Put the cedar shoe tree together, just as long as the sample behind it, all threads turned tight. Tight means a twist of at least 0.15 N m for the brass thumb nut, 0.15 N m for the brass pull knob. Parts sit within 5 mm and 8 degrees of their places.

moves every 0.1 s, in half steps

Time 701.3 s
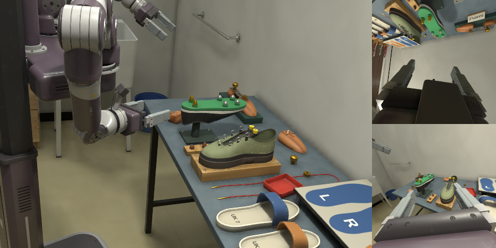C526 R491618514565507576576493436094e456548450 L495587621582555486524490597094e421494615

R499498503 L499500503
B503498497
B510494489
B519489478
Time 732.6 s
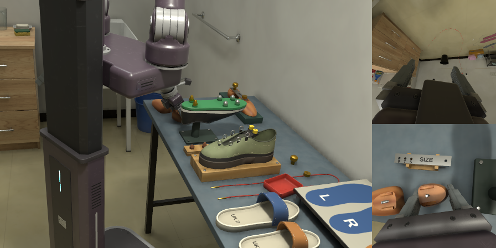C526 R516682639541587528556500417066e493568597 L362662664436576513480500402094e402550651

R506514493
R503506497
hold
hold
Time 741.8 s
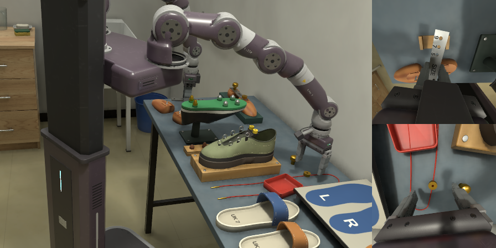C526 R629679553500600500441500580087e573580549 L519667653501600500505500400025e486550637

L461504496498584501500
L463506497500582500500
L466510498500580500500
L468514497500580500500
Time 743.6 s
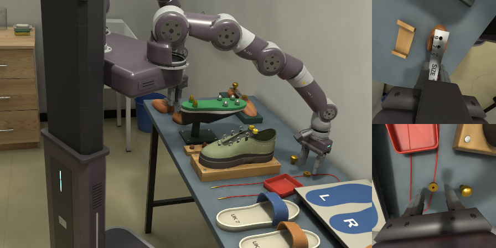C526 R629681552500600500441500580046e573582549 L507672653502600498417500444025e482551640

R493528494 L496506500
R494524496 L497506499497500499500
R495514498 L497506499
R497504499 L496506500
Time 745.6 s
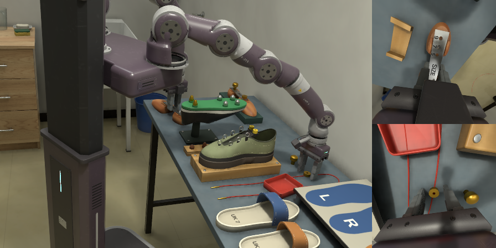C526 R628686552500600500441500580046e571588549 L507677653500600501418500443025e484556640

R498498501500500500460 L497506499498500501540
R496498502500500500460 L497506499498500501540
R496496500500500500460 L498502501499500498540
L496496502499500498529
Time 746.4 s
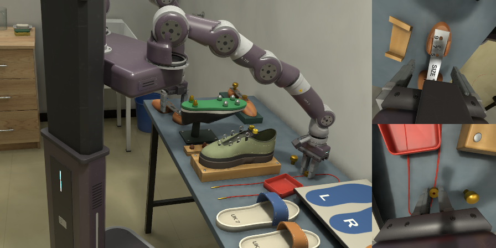C526 R628686552500600500441500580023e571589549 L507678653500600500418500443094e484557640

R496492502 L498492501
R495484504500498500500 L498482501502500499500
R490470517500488500500 L502468505506504493500
R482454539500474500500 L512456512513506485500
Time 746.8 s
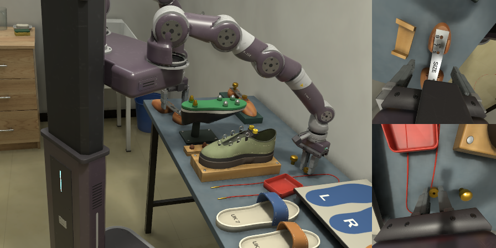C526 R628684553500600500437500578023e572584550 L507674653502600502417503444094e483553639

R475442562500462500500 L520452520518508477500
R471438581500450500500 L529456526519510469500
R467442594500444500500 L533464535516508462500
R467446598500440500500 L537470543512504458500
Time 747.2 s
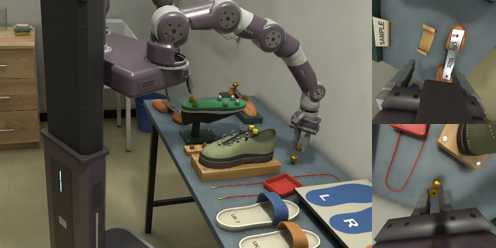C526 R622670573501600500411501546023e571567560 L515664660529595515419533452094e475547637

R467452598501440502500 L529478550503500457500
R467458602501440502500 L519482557493498455500
R463462604500438500500 L497490556483496457500
R458466602500438500500 L474496553474496461500
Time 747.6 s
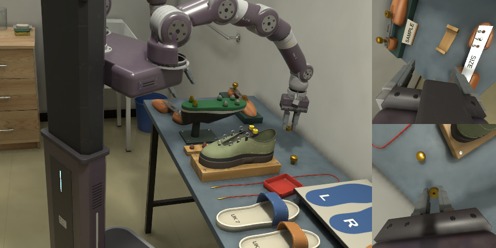C526 R615662595501600500400501501023e567558573 L517661673557582510433553447094e471548651

R455468599500440500500 L455500542465500470500
R448472600500438500500 L443506525459504481500
R444478595500438500500 L441512511457508491500
R439482593503438501500 L441516500456514500500
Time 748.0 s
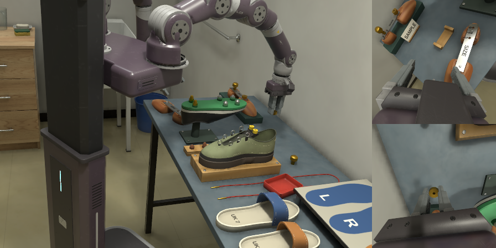C526 R605657614501600499408500461023e560554585 L507662678566574486438544436094e459554670

R433484589503440501500 L447518493458518510500
R426488584500440500500 L451518489462520517500
R421492577500440500500 L456518489468520521500
R415494573501438502500 L460520489470522522500
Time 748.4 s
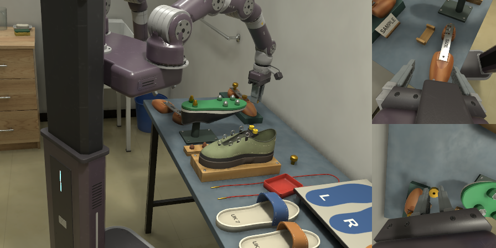C526 R590655633501600500436500423023e550552596 L496667677554572456425517436094e454562678

R411496566501438502500 L469516490478520519500
R406500560500438500500 L479510492485514515500
R401504553502440499500 L489504496493508510500
R399506548503440501500
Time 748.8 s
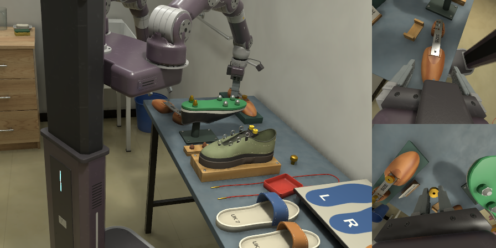C526 R566655648501600500484500401023e539550605 L491670676540570441417500444094e454569679

R396508538501438502500
R394508532500438500500
R393512526500438500500
R393514520501438502500
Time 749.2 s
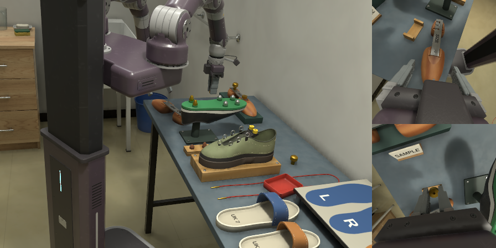C526 R543658656501600500532500405023e526549611 L491670676540571442417501444094e454569679

R393518515501440502500
R391520511500440500500
R390522510500438500500
R392526509501438502500
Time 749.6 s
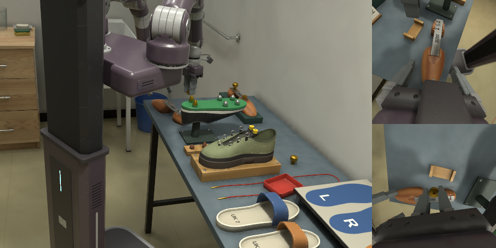C526 R519663659501600500572499430023e511550615 L491670676540571442417501444094e454569679

R396528507501440502500
R401530509501442502500
R420526507501452502500
R445518505501468502500
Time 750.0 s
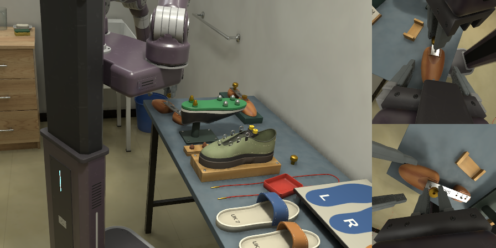C526 R499669661501600500593499464023e498556618 L491670676540571442417501444094e454569679

R472510502501484502500
R490504498501494502500
R499498498
hold
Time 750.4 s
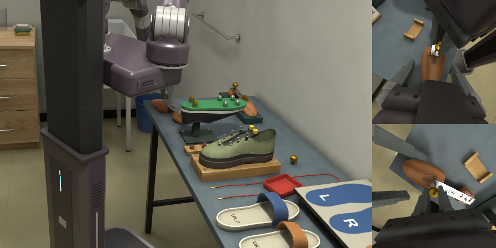C526 R497670661500600500595500469023e496557618 L491670676540571442417501444094e455569679

hold
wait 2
R503498497 L500498496
R505500496 L502498495
hold
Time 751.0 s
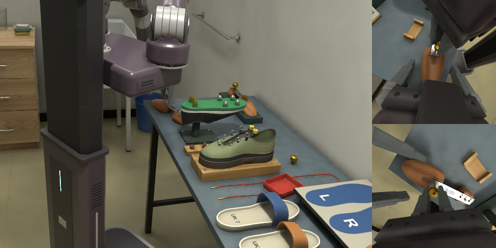C526 R498670661500600500595500468023e497557618 L491670675540571442417501444094e455569679

R500498496
hold
hold
R501498497 L500506496
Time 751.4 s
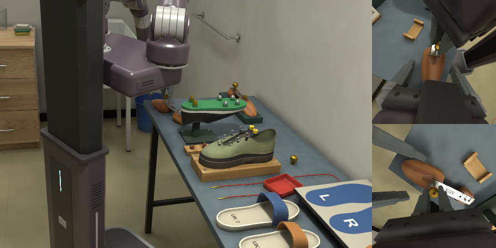C526 R497670661500600500595500468023e497557618 L491670675540571442417501444094e455569679

L502516495
L504530494
L503540492
L503538492
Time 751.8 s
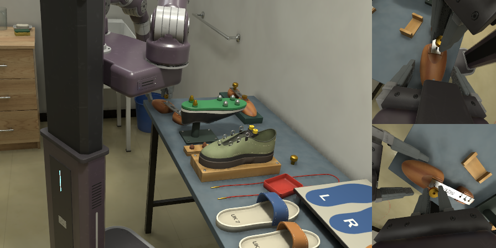C526 R498670661500600500595500468023e497557618 L492677674540570441417500444094e455576678

L503532492
L501522493
L501510493
L501502497
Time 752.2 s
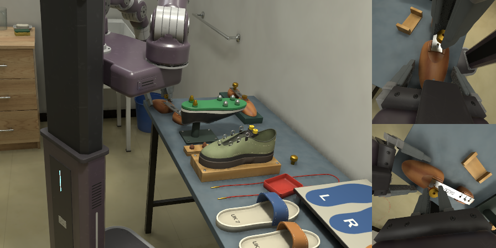C526 R498670661500600500595500468023e497557618 L492682674540570441417501444094e455581677

hold
hold
hold
R505500506
R511504515
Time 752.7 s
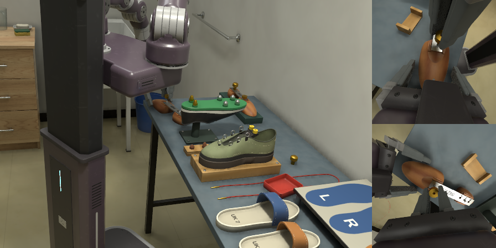C526 R498671663500600500595500468023e497558618 L492682674540571442417501444094e455581677

R508506507
R501506497
R498504495
R498504495
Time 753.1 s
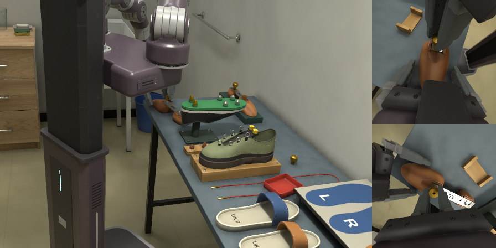C526 R499672663500600500595500468023e498560619 L492682674540571442417501444094e455581677

R498504495
R498504495
R499504494
R499504494
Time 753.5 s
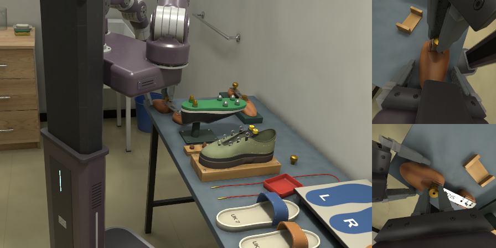C526 R498674662500600500595500468023e497561619 L492682674540571442417501444094e455581677

R500504496
R499504498
hold
hold
hold
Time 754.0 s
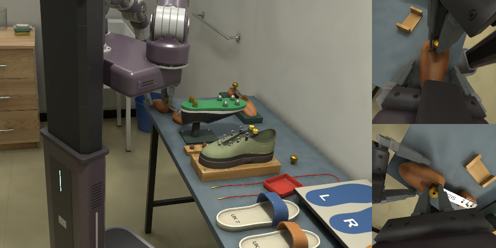C526 R498675662500600500595500468023e497562619 L492682674540571442417501444094e455581677

R501502497 L500498496498500501479
R501506497500506500500
R501504497500544500500
R501502497500586500500
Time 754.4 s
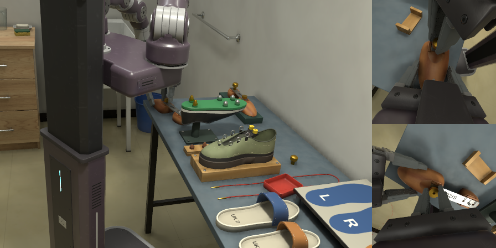C526 R498675662500600500589500455023e497563619 L492682673540570441417500444073e455582677

R501502497500604500500
R501502497500608500500
R501502497501608502500
R501502497501608502500
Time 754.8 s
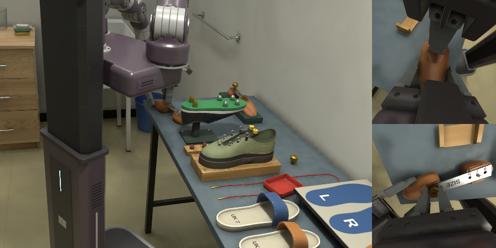C526 R498675662500600500530500405023e497563619 L492682673540570441417500444073e455582677

R503502497500608500500
R503502497500608500500
R503502497500608500500
R503502497500608500500
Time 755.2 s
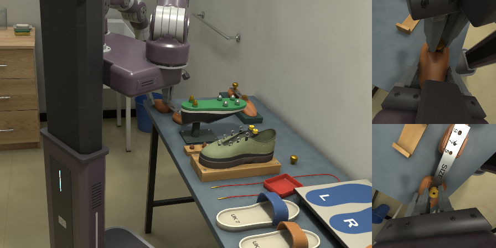C526 R498675662500600500450500413023e497563619 L492682673540570441417500444073e455582677

R501502497500606500500
R501502497499610503500
R500502496499608503500
R500502496500606500500
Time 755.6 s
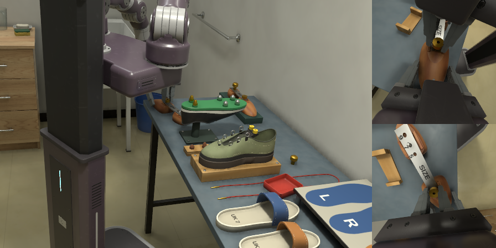C526 R499675662500600500403500477023e497563619 L492682673540570441417500444073e455582677

R500502496500608500500
R500502496501606502500
R500502496501608502500
R500502496499610503500
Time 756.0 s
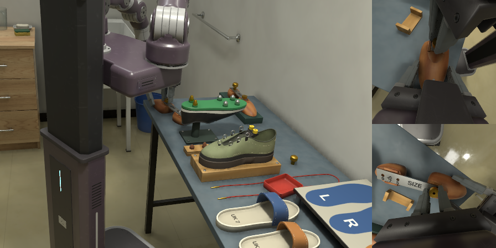C526 R499675662501600500417500555023e497563619 L492682673540570441417500444073e455582677

R500502496499608503500
R500502496501608502500
R500502496501608502500
R500502496501606502500
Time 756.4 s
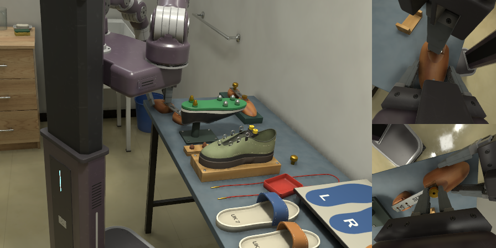C526 R498675662500600500484500599023e497563619 L492682673540570441417500444073e455582677

R500502496500606500500
R500502496500608500500
R500500496500608500500
R500500496501608502500
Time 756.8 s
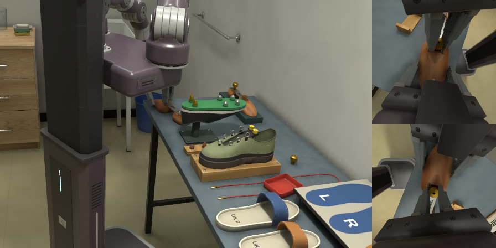C526 R499676662500600500561500579023e497563619 L492682673540570441417500444073e455582677

R498500496501606502500
R498500496498600501500
R498500496498562501500
hold
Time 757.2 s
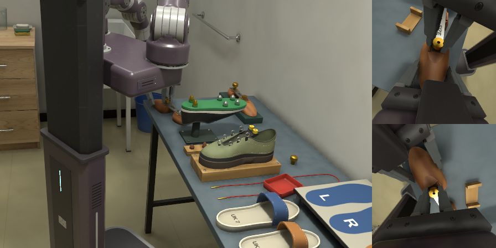C526 R498676662500600500597500524023e497563619 L492682673540570441417500444073e455582677

hold
R498500496501500502500
hold
R501500497500500500500
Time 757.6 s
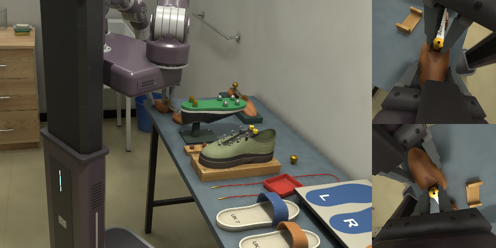C526 R498676662500600500597500522023e497563619 L492682673540570441417500444073e455582677

hold
hold
R501500497500450500512
R501500497502400499500
R501500497502384499500
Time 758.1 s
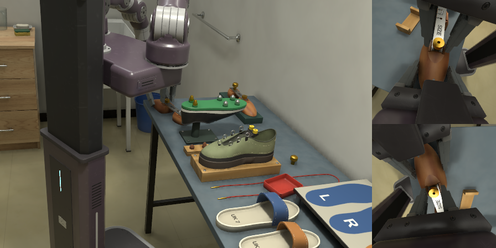C526 R498676662500600500588500547035e497563619 L492682673540570441417500444073e455582677

R499498498500384500500
R499498498500386500500
R501496497502384499500
R501496497502384499500
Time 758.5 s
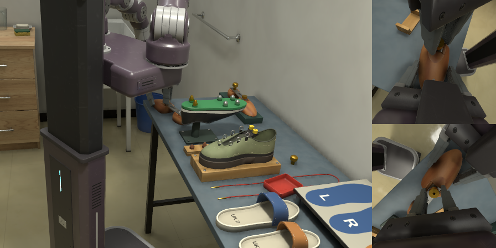C526 R498676662500600500508500600035e497563619 L492682673540570441417500444073e455582677

R501498497501384497500
R499498498499384498500
R498498496500386500500
R501498497500386500500
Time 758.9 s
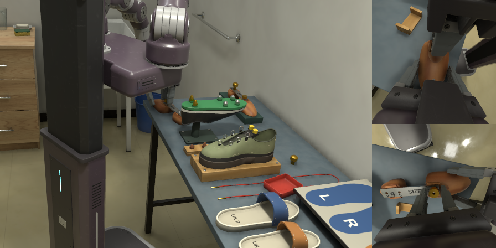C526 R498676662500600500427500568035e497563619 L492682673540570441417500444073e455582677

R501498497502384499500
R501498497502384499500
R501496497499384498500
R501496497499384498500
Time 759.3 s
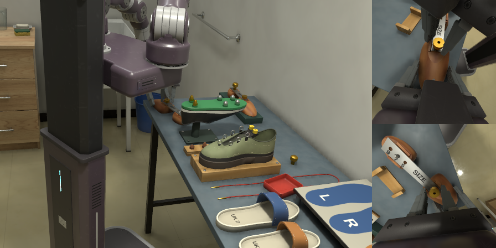C526 R499676662500600500401500486035e497563619 L492682673540570441417500444073e455582677

R499498498502384499500
R499498498502386499500
R500498496501386497500
R500498496499384498500
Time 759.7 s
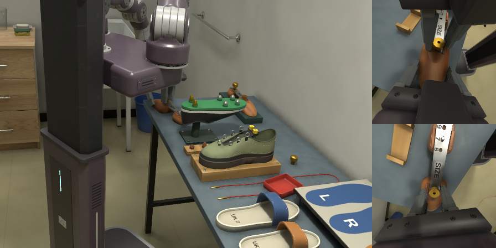C526 R499675662500600500448500414035e497562619 L492682673540570441417500444073e455582677

R499498498500384500500
R499498498502386499500
R501498497502384499500
R501498497500384500500
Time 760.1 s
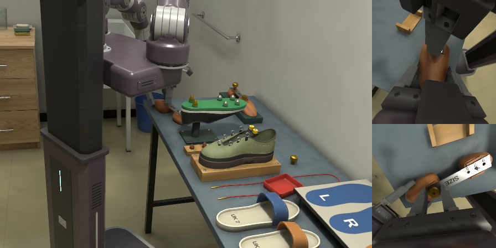C526 R498675662500600500535500406035e497562619 L492682673540570441417500444073e455582677

R501498497502386499500
R501498497502384499500
R499498498501390497500
R499498498500432500500
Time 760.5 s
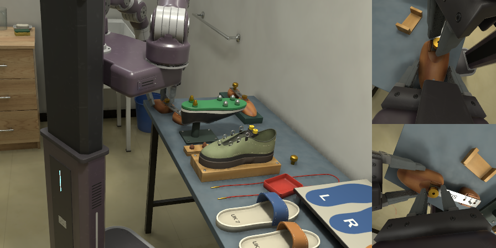C526 R499675662500600500594500466035e497563619 L492682673540570441417500444073e455582677

R500498496500478500500
R501498497
hold
R499498498500508500465
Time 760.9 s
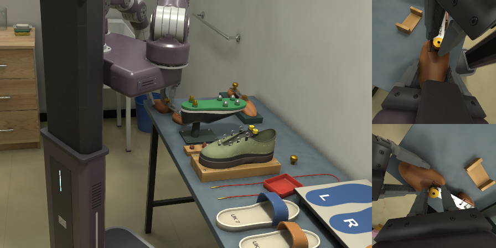C526 R499675662500600500597500475035e497563619 L492682673540570441417500444073e455582677

R500498496501550502500
R500498496501594502500
R501498497500612500500
R499498498500614500500
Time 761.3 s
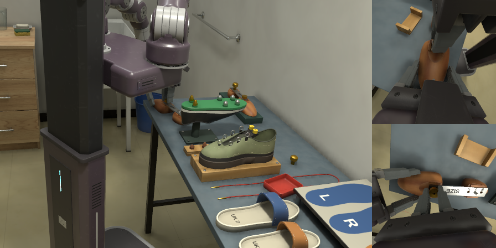C526 R499675662500600500566500425022e497562619 L492682673540570441417500444073e455582677

R499498498501616502500
R499498498501616502500
R501498497501616502500
R501498497501616502500
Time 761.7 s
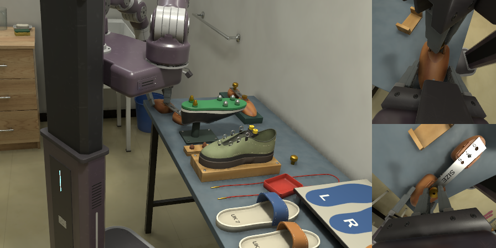C526 R499675662501600500483500401022e497562619 L492682674540570441417500444073e455582677

R499498498499614503500
R499498498501616502500
R499498498501618502500
R502498499501618502500
